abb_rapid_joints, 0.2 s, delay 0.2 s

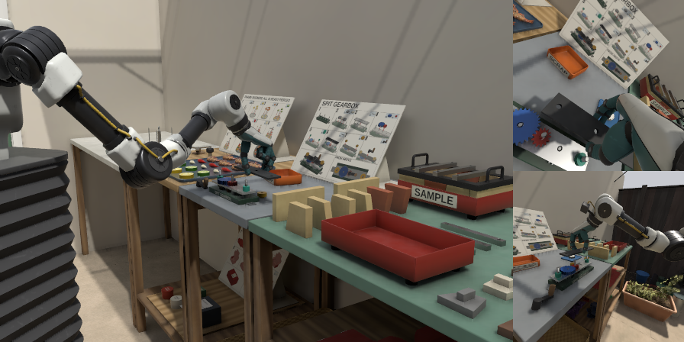R joints 29 25 87 4 -83 32, 551 -454 92, 0 0 -100, 80 -60 0, 39, tips 15 19 124, 24 73 125, 6 73 125, -10 42 56, -22 41 51. Torso joints 377. Base. Camera -785 -1014 386, 90 38 -20, 38 -92 -1
MoveAbsJ [28.8,25.3,86.8,4.0,-83.4,31.9], vmax, fine, tool0;
g_MoveTo 39.0;
Set_thumb [15.2,18.9,124.1];
Set_index [23.7,72.8,125.2];
Set_middle [6.3,73.1,124.9];
Set_ring [-9.9,41.9,56.2];
Set_little [-21.7,41.5,50.8];
Set_torso [377.1];
Set_base [0.0,0.0,0.0];

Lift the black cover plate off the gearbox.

MoveAbsJ [25.7,29.6,77.0,8.6,-70.7,31.3], vmax, fine, tool0;
g_MoveTo 24.0;
Set_thumb [16.2,34.7,121.3];
Set_index [22.7,63.0,123.2];
Set_middle [6.0,65.3,122.7];
Set_ring [-10.4,41.4,56.8];
Set_little [-21.2,41.1,51.6];
Set_base [0.1,-0.1,0.0];
